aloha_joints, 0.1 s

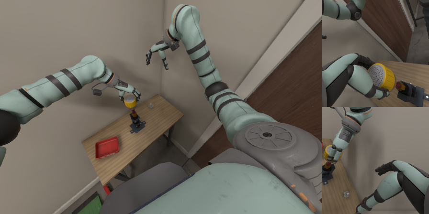R joints 54 42 -4 100 110 -130 45, 519 -234 1174, 0 0 -100, 78 63 0, 81, tips 13 -10 103, 18 89 104, 3 90 105. L joints 85 25 -71 68 136 -77 -33, 481 -68 1042, 0 1 -100, 30 96 1, 51, tips 12 -7 104, 18 -70 105, 3 -70 105. Torso joints 322. Base. Camera 92 -37 1446, 55 -29 -78, -44 -90 2
[1.488, 0.430, -1.241, 1.185, 2.367, -1.350, -0.572, 0.63, 0.012, -0.007, 0.104, 0.018, -0.070, 0.105, 0.003, -0.070, 0.105, 0.948, 0.728, -0.065, 1.739, 1.927, -2.269, 0.789, 1.00, 0.013, -0.010, 0.103, 0.018, 0.089, 0.104, 0.003, 0.090, 0.105, 0.322, 0.000, 0.000, 0.000]

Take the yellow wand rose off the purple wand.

[1.556, 0.564, -1.400, 1.470, 1.989, -0.945, 0.012, 0.44, 0.016, -0.043, 0.096, 0.017, -0.048, 0.101, 0.003, -0.059, 0.103, 0.945, 0.727, -0.063, 1.739, 1.926, -2.269, 0.786, 1.00, 0.013, -0.010, 0.103, 0.018, 0.089, 0.104, 0.003, 0.090, 0.105, 0.322, 0.000, 0.000, 0.000]
